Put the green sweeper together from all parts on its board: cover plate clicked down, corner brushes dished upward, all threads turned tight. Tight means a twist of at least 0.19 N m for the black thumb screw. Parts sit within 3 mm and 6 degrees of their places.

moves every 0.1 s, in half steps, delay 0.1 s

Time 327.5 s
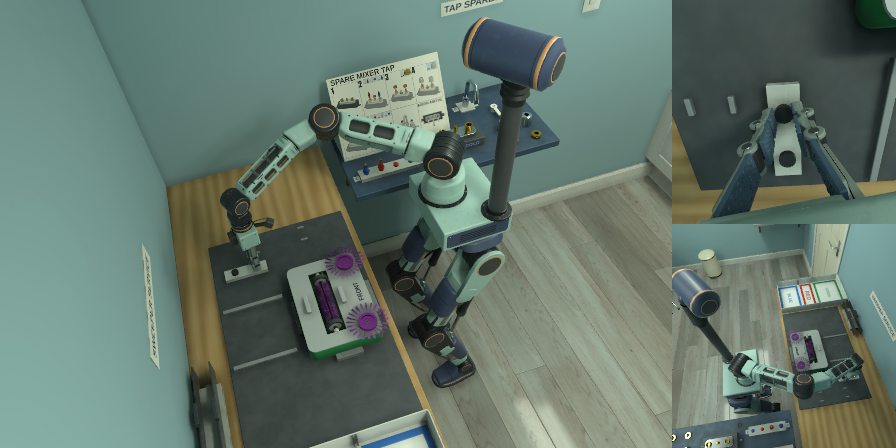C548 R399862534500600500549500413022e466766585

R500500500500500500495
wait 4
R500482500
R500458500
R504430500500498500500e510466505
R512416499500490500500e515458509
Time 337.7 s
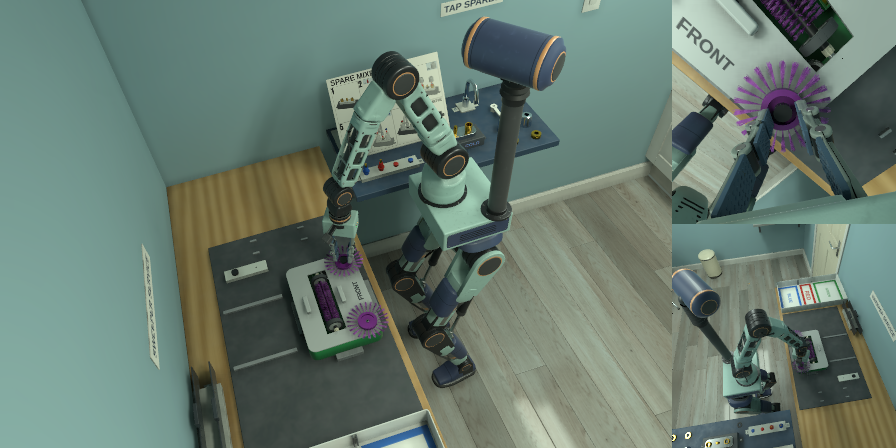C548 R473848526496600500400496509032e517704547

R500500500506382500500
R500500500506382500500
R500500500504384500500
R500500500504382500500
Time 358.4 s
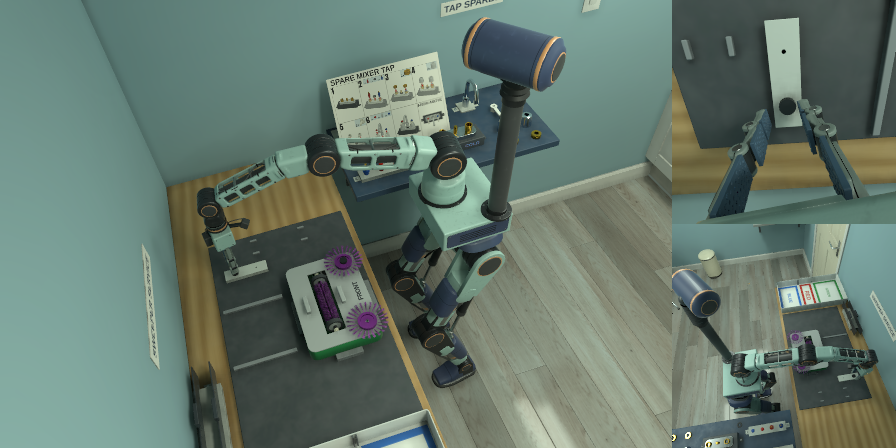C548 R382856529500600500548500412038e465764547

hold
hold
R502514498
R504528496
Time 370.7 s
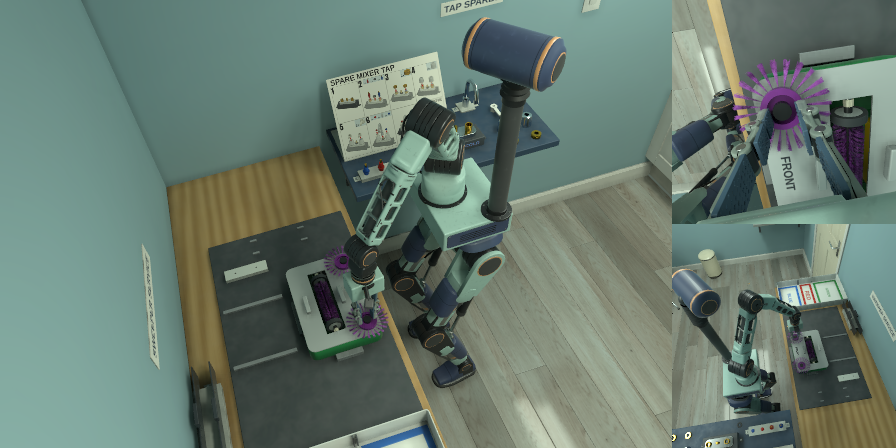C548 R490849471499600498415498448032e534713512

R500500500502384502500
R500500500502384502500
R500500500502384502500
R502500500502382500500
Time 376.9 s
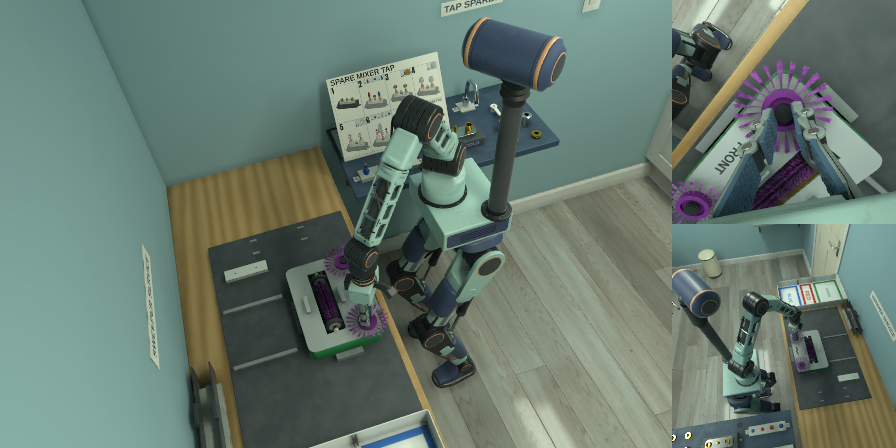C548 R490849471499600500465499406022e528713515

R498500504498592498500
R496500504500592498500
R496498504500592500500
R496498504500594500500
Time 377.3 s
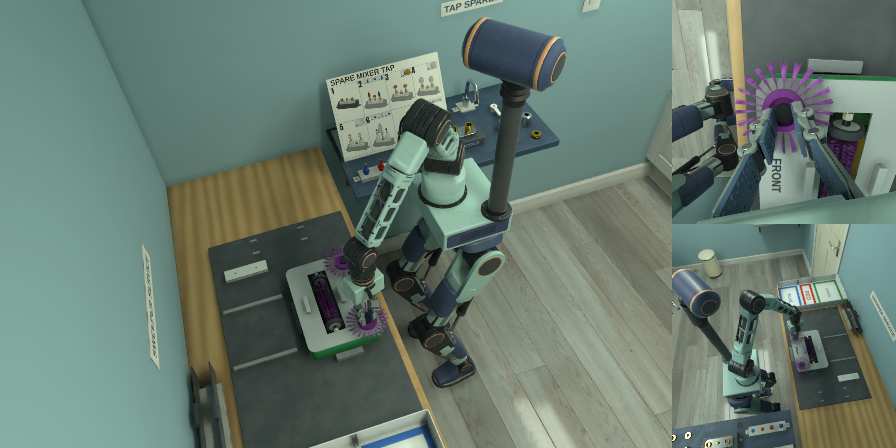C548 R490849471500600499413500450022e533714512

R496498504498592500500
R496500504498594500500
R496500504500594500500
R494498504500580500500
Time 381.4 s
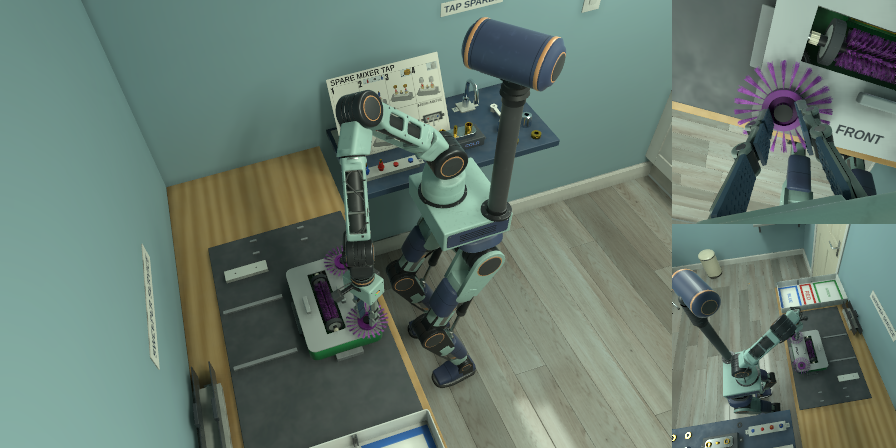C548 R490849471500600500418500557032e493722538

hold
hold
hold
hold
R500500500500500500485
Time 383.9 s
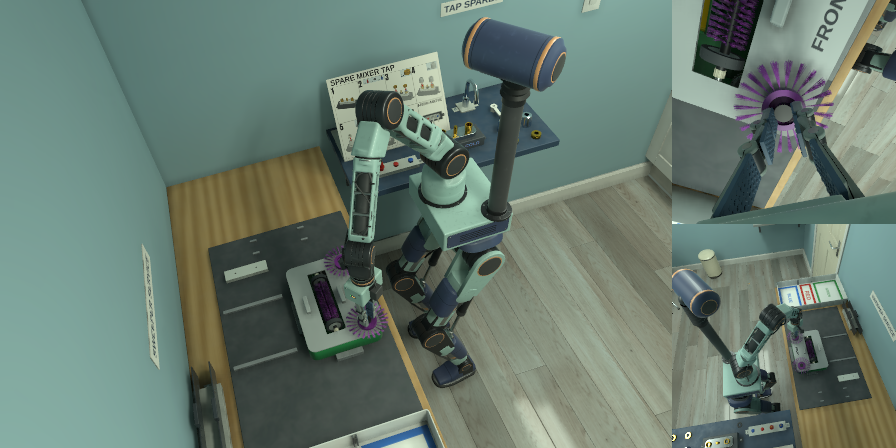C548 R490849471500600499564500577021e507715529

R498502506502592500500
R498502506502594500500
R498502506502592498500
R498500506502592498500
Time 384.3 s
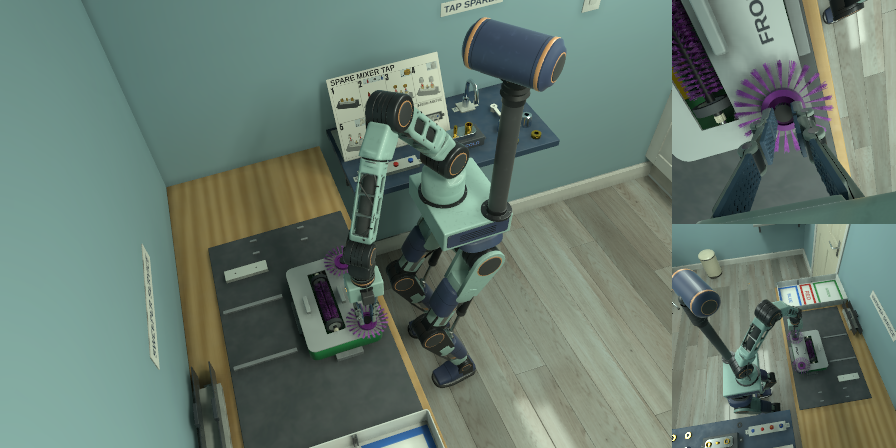C548 R490849470500600500598500517021e513714525

R500500506502592500500
R500500506500592500500
R500500506500594498500
R500500506500594498500
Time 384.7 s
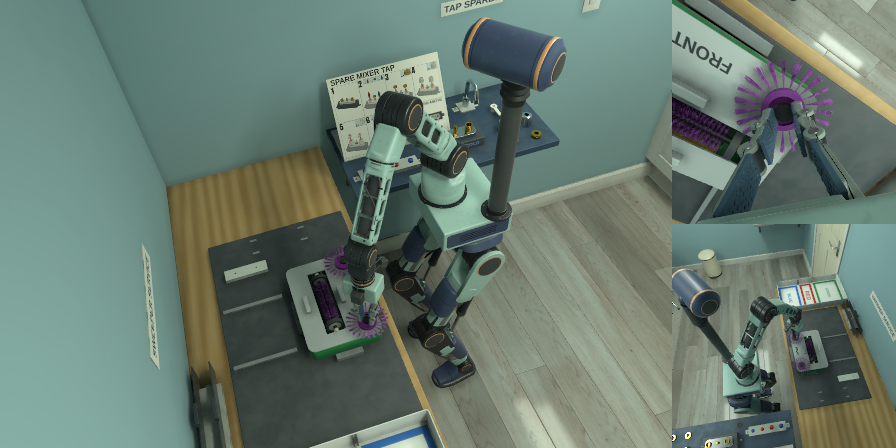C548 R490849470500600499587500451021e518713522

R500500506500592498500
R500500506500594498500
R500500506500592498500
R500500504498592498500
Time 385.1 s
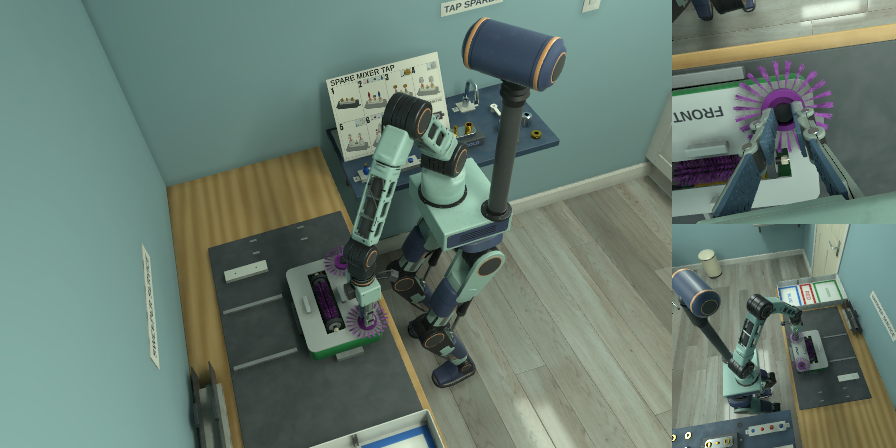C548 R490849471500600499534499406021e523713518

R500500504498592498500
R500500504498592500500
R500500504500592500500
R500500502498592500500
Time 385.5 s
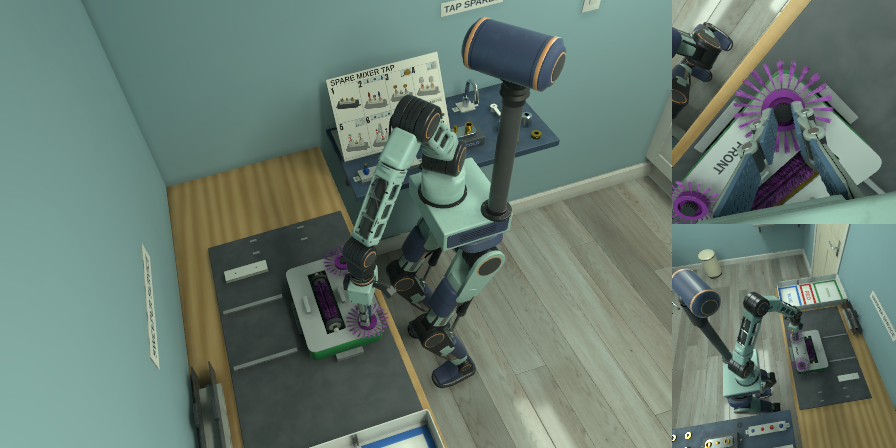C548 R490849471500600499467499406021e528713515

R500500502498592500500
R498500502498592500500
R498500502498592500500
R498500502498592500500
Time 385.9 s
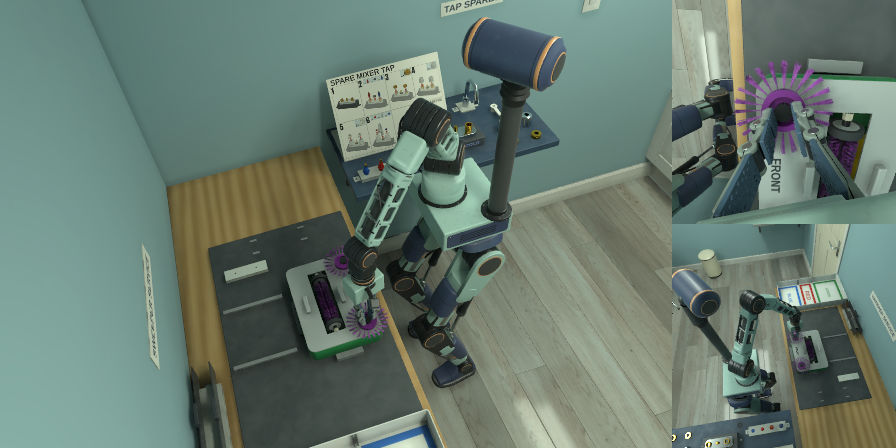C548 R490849471500600499414499449021e533714512

R498500502500594500500
R496500502500592500500
R496500502500592500500
R496500502500592500500
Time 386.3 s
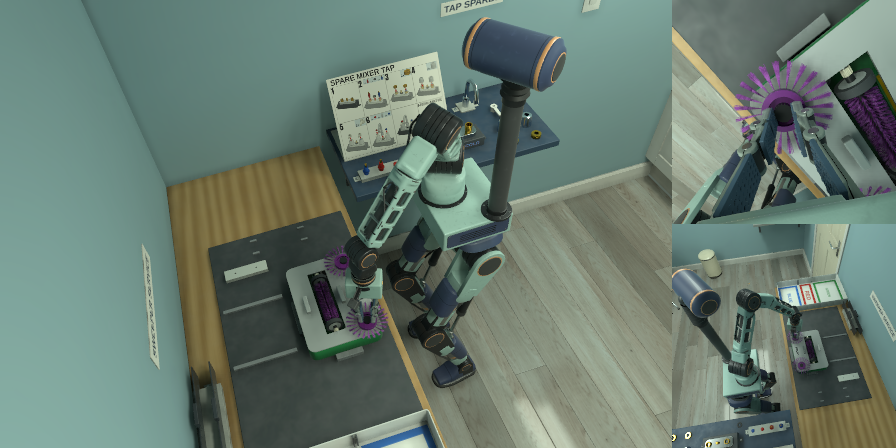C548 R490849471500600499401500516021e539716508

R494500502500588502500
R494498502500574502500
R494498502500558502500
R492500504500536502500
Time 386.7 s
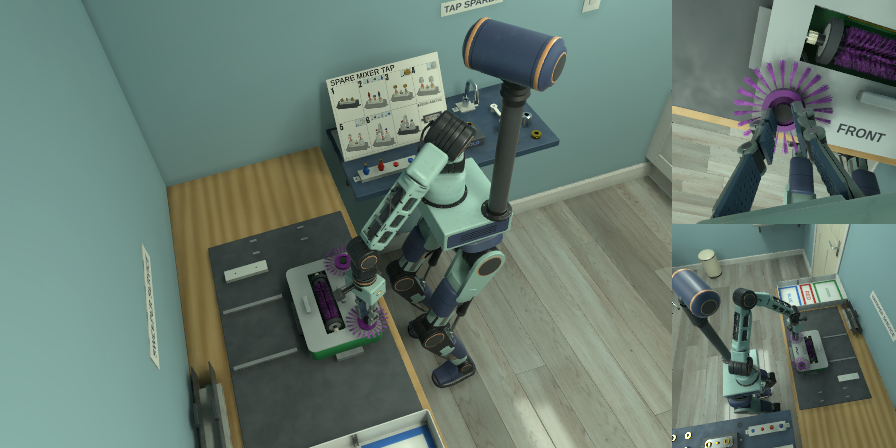C548 R491849471499600499430500571022e545718504

R492500504500516502500
hold
hold
R498500500500500500500
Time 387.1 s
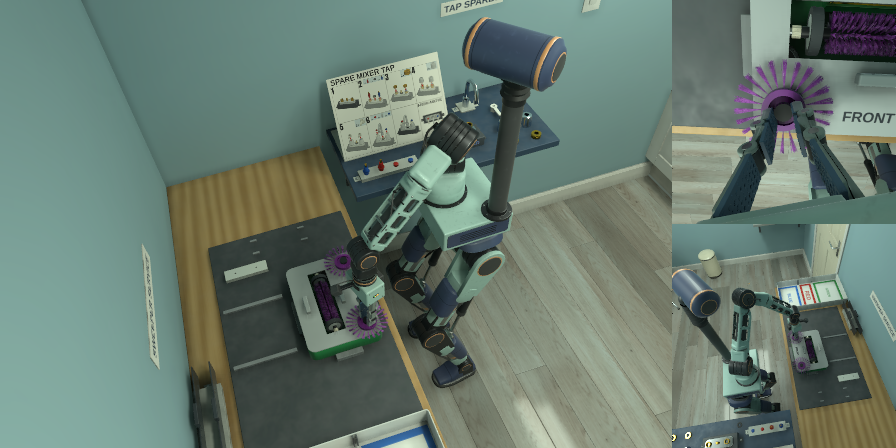C548 R491849471499600499442500581021e546719503

hold
hold
hold
R500500500
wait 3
R500500500500500500510
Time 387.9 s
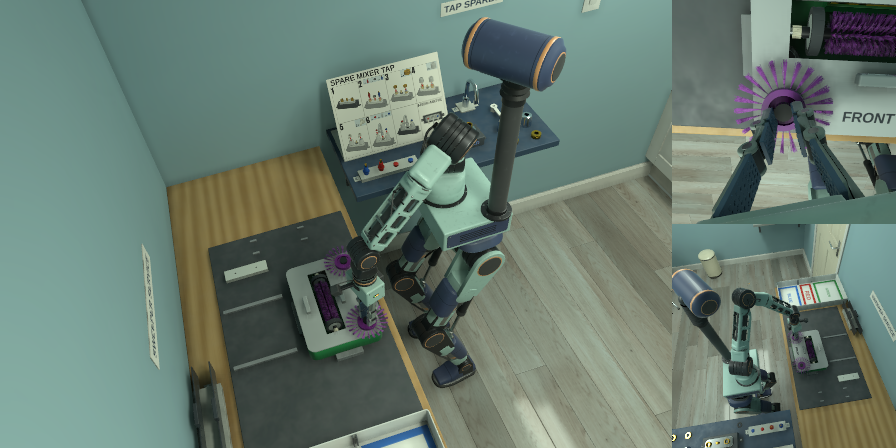C548 R491849471499600499441500581021e546719503

hold
hold
hold
R500500500500502500500
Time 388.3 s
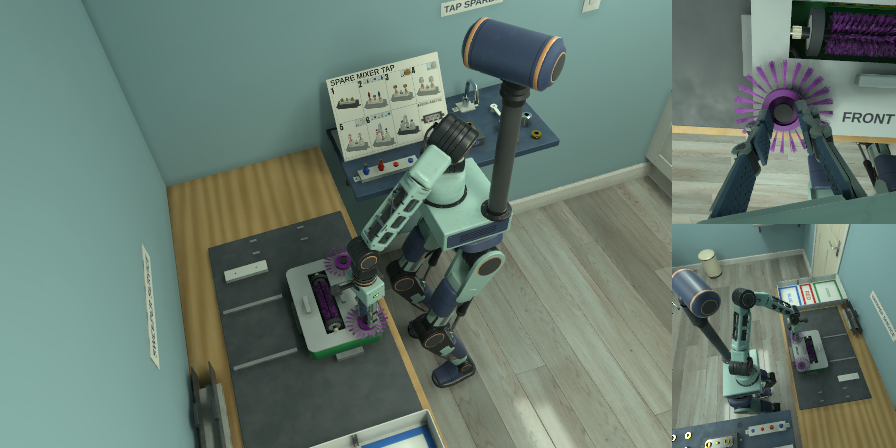C548 R491849471499600499441500581032e546719503

R500500500500504502500e523512485
Re539524474
Re540528472
R500500502502500500500e540532472
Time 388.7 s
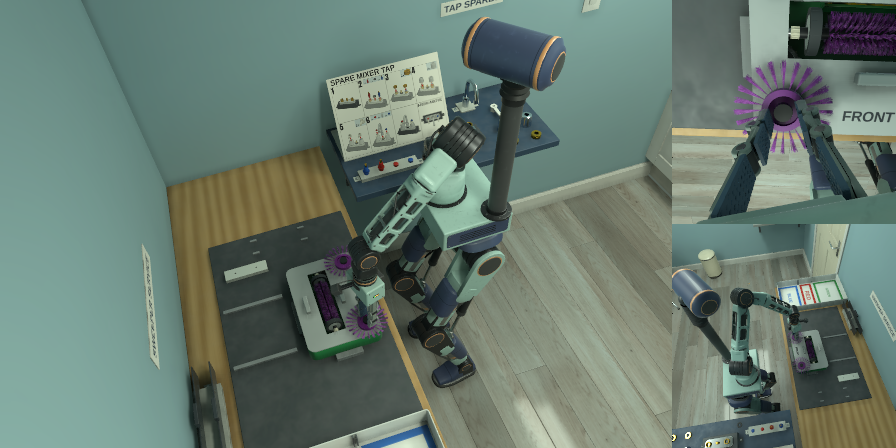C548 R491849470498600499443500582032e551721500

Re540534470
Re540538470
Re540542470
R496492500498496502500e531528482
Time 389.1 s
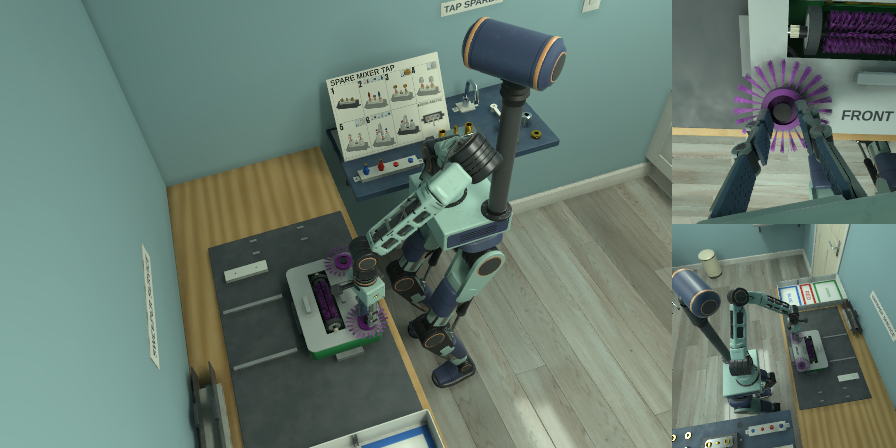C548 R491849471498600500443499582032e560729494

R494476502498490502500e516500503
R494460504496476504500e505470526
R496446502492456506500e505448546
R498438500491442511500
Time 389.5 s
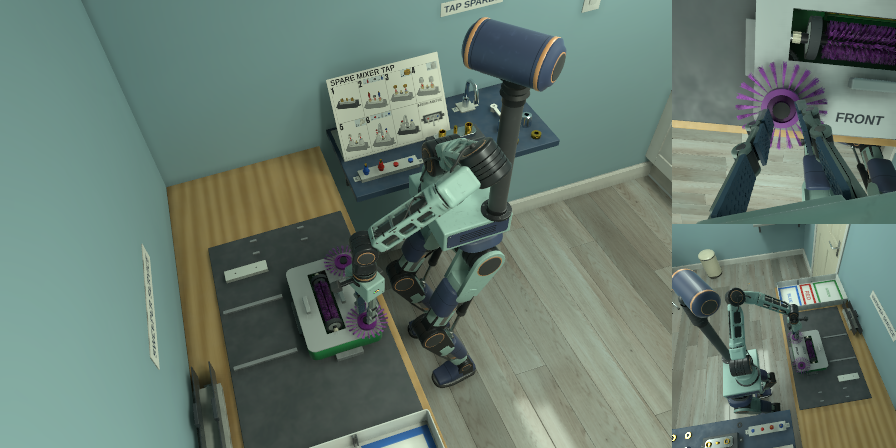C548 R490844471497600498435500576032e564729494

R500434500491434513500
R500436500493436514500
R500438498495440516500
R500450498497448514500
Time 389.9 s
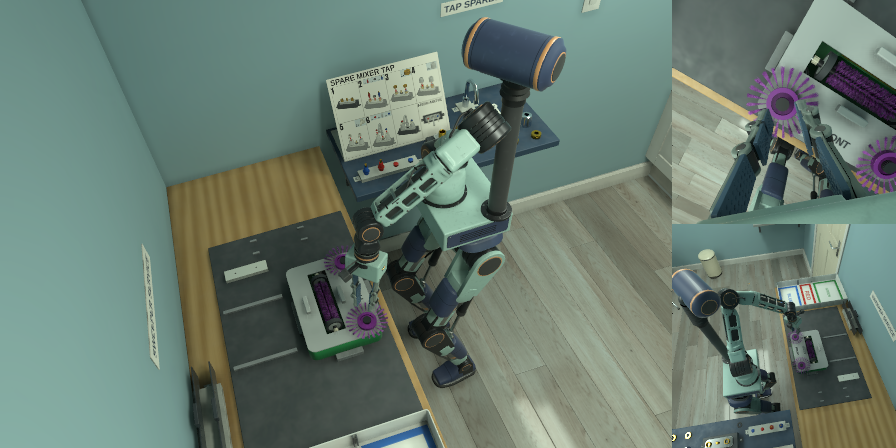C548 R490830471491599487408497539032e564715509

R500464500497462510500e500476540
R498480498498480504500e507492516
R500492498500492502500
hold
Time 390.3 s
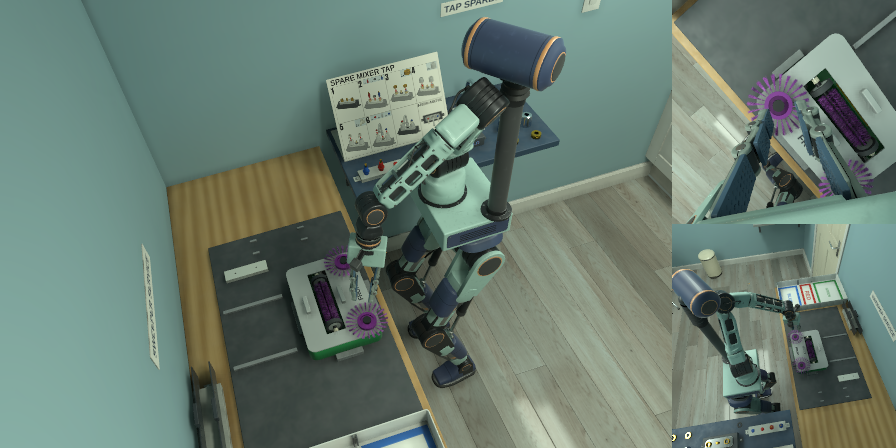C548 R490822471488597481401490511032e565709519

hold
hold
hold
hold
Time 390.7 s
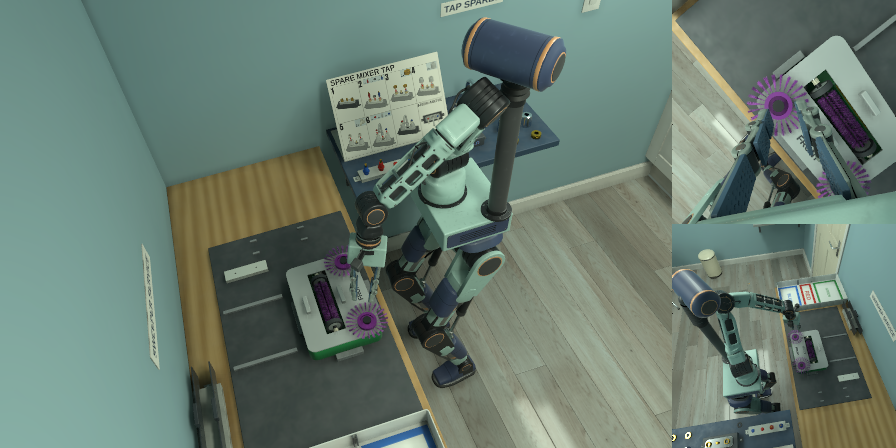C548 R490822471488597481401489510032e565709519

hold
hold
hold
hold
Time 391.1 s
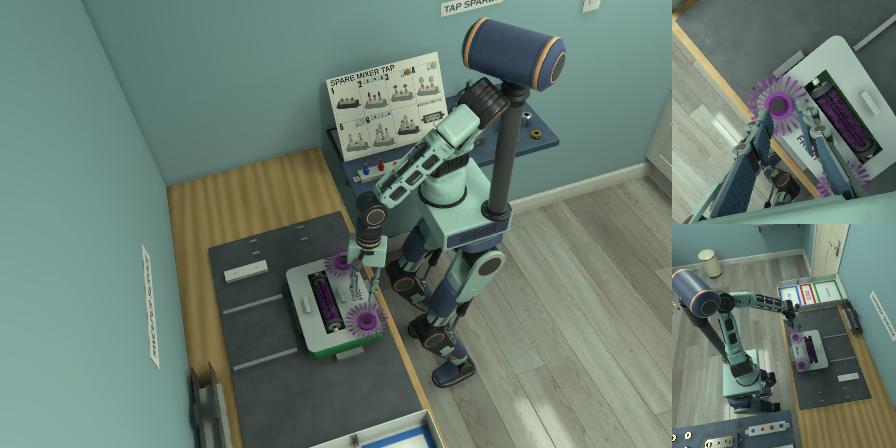C548 R490822471488597481401489510032e565709519

done
